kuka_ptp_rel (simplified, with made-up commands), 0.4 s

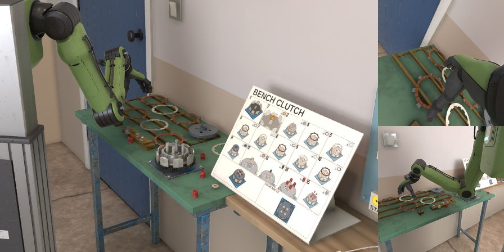R joints 5 20 117 -89 31, 483 -289 84, 0 -2 -100, 88 -47 1, 96, tips 15 -26 115, 21 119 116, 4 120 117, -12 120 113. Torso joints 714. Base. Camera -1531 -766 844, 91 11 -40, 13 -99 1

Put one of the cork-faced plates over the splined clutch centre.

PTP_REL {A1 -2.71, A2 -0.52, A3 -4.32, A4 7.46, A5 -1.05}
SET_thumb({thumb_x -0.1, thumb_y 5.9, thumb_z 3.4})
SET_index({index_x 0.0, index_y -2.4, index_z 1.7})
SET_middle({middle_x 0.1, middle_y -4.2, middle_z 2.0})
SET_ring({ring_x 0.0, ring_y -4.0, ring_z 3.4})
